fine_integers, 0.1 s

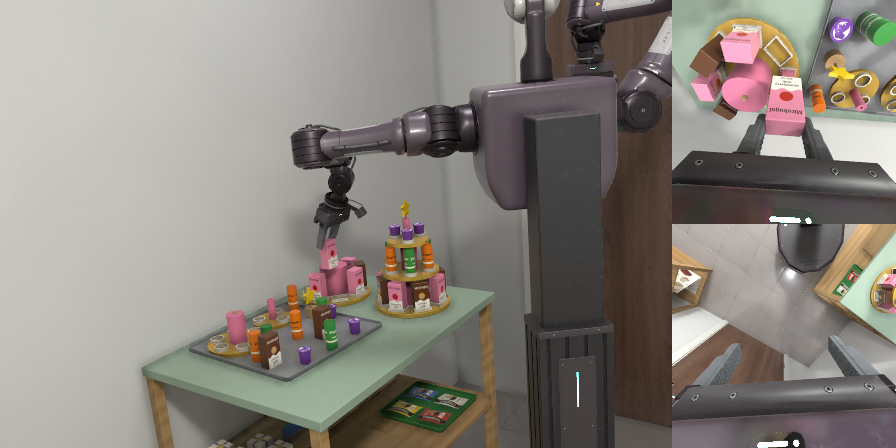R 375 -237 522, 0 0 -100, 0 100 0, 110. L 446 526 200, 25 31 -92, -78 63 0, 43. Base. Camera -1534 467 730, 97 1 -23, -1 -99 -10
37519,-23656,52171,-15,-31405,17,11000,44552,52632,20042,-11907,24866,2473,4273,0,0,0

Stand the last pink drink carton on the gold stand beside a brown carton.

37511,-23659,52167,-15,-31391,26,11000,49667,54247,20286,-11971,24765,2540,3901,-1,3,-3
